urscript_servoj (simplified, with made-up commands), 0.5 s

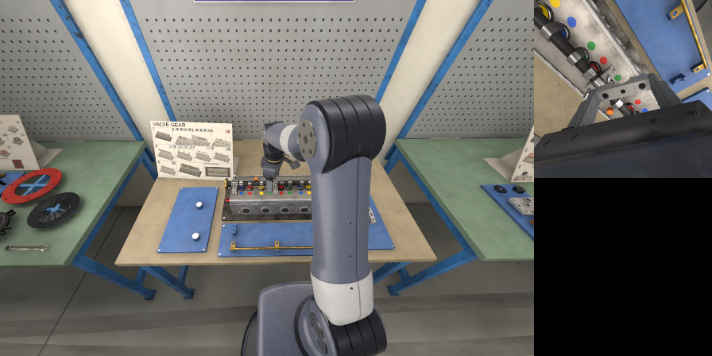R joints -16 37 82 0 62 -56, 515 129 206, -2 0 -100, -95 32 1, 75. Torso joints 588. Base. Head 0 48. Camera 20 154 778, 67 0 -74, 0 -100 0
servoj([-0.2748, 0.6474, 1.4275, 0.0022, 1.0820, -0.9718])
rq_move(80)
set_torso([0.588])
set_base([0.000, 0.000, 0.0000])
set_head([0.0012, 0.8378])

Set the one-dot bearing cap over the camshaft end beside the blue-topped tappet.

servoj([-0.4622, 0.8260, 1.1131, 0.0044, 1.2115, -1.0264])
rq_move(103)
set_head([0.0003, 0.8366])
